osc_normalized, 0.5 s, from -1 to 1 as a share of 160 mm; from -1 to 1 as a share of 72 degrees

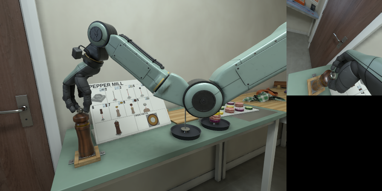R 809 135 202, 0 -1 -100, 100 -3 0, 34, tips 19 29 149, 31 83 150, 8 83 150, -13 48 80. Base. Camera 404 488 325, 40 -90 -19, -92 -39 -6

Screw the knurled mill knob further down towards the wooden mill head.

[0.010, -0.006, 0.005, -0.002, -0.001, 0.622, 0.40, 0.000, 0.000, 0.000, 0.000, 0.000, 0.000, 0.000, 0.000, 0.000, 0.000, 0.000, 0.000, 0.000, 0.000, 0.000]
